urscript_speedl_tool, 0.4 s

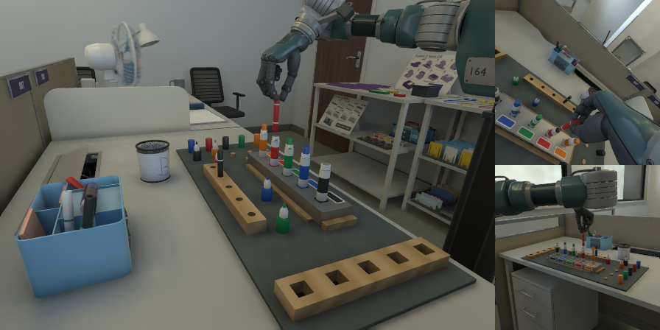R 76 92 681, -1 100 0, -92 -1 -39, 4, tips 17 40 124, 22 59 123, 4 59 121, -10 40 66, -21 39 59. Base. Camera 304, 1 36 93, 100 -3 0

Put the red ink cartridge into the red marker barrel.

speedl(in_tool([0.004, -0.004, 0.009, 0.00, 0.00, 0.00]), a=5)
rq_move(255)
set_thumb([0.000, 0.000, 0.000])
set_index([0.000, 0.000, 0.000])
set_middle([0.000, 0.000, 0.000])
set_ring([0.000, 0.000, 0.000])
set_little([0.000, 0.000, 0.000])
set_base([0.000, 0.000, 0.000])
